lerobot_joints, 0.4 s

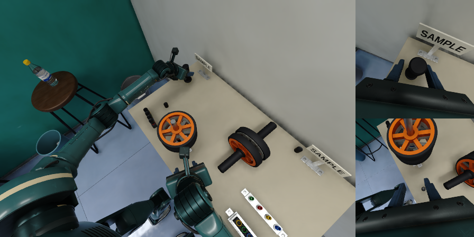R joints 68 14 -63 114 -112 89 16, 380 79 197, 15 47 -87, 96 -30 0, 48. L joints 53 42 -38 51 -134 48 11, 690 489 66, 68 14 -72, 20 -98 0, 54. Torso joints 379. Base. Camera 379 -30 748, 14 43 -89, 79 -59 -16
{"right_j1.pos": 67.9, "right_j2.pos": 14.3, "right_j3.pos": -63.4, "right_j4.pos": 113.7, "right_j5.pos": -111.9, "right_j6.pos": 88.8, "right_j7.pos": 16.3, "right_grip.pos": 44, "left_j1.pos": 53.0, "left_j2.pos": 41.8, "left_j3.pos": -37.8, "left_j4.pos": 51.3, "left_j5.pos": -133.8, "left_j6.pos": 48.0, "left_j7.pos": 11.0, "left_grip.pos": 49, "t1.pos": 378.5, "forward.pos": 0.0, "left.pos": 0.0, "turn_left.pos": 0.0}

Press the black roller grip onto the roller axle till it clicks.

{"right_j1.pos": 67.9, "right_j2.pos": 14.3, "right_j3.pos": -63.4, "right_j4.pos": 113.7, "right_j5.pos": -111.9, "right_j6.pos": 88.8, "right_j7.pos": 16.3, "right_grip.pos": 44, "left_j1.pos": 53.0, "left_j2.pos": 41.8, "left_j3.pos": -37.8, "left_j4.pos": 51.3, "left_j5.pos": -133.8, "left_j6.pos": 48.0, "left_j7.pos": 11.0, "left_grip.pos": 0, "t1.pos": 378.5, "forward.pos": 0.0, "left.pos": 0.0, "turn_left.pos": 0.0}
